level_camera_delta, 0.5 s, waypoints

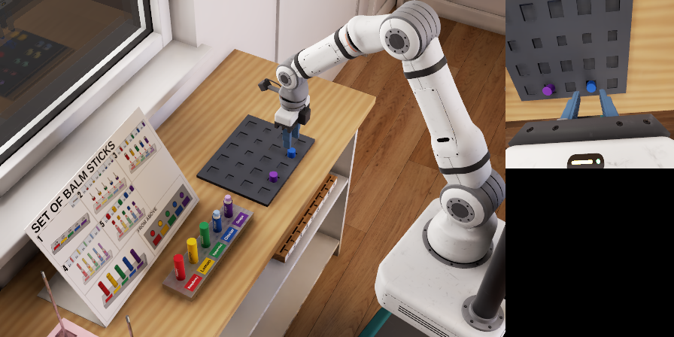R 102 1275 1344, 1 100 -1, 49 0 87, 36. Camera 2148, 0 72 70, 100 0 0

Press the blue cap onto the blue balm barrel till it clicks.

R501524501501500500500
